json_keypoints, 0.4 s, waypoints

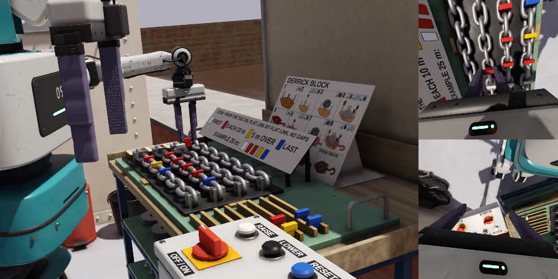R 289 -235 329, 0 0 -100, 0 100 0, 128. L 276 661 109, 0 0 -100, -88 -47 0, 33. Base. Camera 470 -797 454, -8 97 -24, 99 7 -8
{"right": {"points": [289.4, -235.3, 448.8, 289.4, -309.2, 328.8, 289.5, -161.2, 328.9]}, "left": {"points": [276.7, 661.2, 229.4, 253.2, 648.8, 109.4, 299.8, 673.4, 109.3]}, "base": [0.0, 0.0, 0.000]}

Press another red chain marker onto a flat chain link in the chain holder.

{"right": {"points": [288.9, -236.2, 448.9, 288.9, -310.2, 328.9, 289.0, -162.2, 329.0]}, "left": {"points": [276.5, 660.7, 218.6, 257.8, 650.6, 98.6, 296.0, 670.7, 98.7]}}
